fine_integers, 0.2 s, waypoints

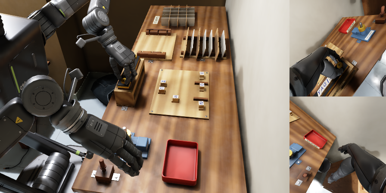R 503 -296 992, 0 0 -100, 100 0 0, 96, tips 15 -12 123, 21 106 124, 4 106 125, -13 107 122, -28 104 102. L 416 100 917, 0 0 -100, -92 39 0, 24, tips 15 -27 124, 24 -66 125, 6 -66 125, -10 -40 65, -21 -40 58. Base. Camera 668 -618 1480, -18 73 -66, 98 19 -6
50304,-29562,99236,-22219,-22199,47,9600,1494,-1204,12306,2111,10564,12424,395,10632,12533,-1255,10668,12163,-2815,10436,10223,41604,10017,91709,17361,-26172,-43,2383,1470,-2717,12444,2424,-6567,12512,626,-6635,12519,-1017,-4038,6520,-2148,-3962,5751,0,0,0

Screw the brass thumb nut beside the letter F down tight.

50343,-29572,99258,-22219,-22209,26,9600,1492,-1201,12307,2112,10562,12425,393,10631,12533,-1256,10666,12164,-2815,10434,10224,41685,9936,91758,23009,-21338,-64,2337,1456,-2696,12439,2422,-6510,12510,629,-6617,12515,-1023,-4034,6532,-2155,-3959,5933,-15,-23,0
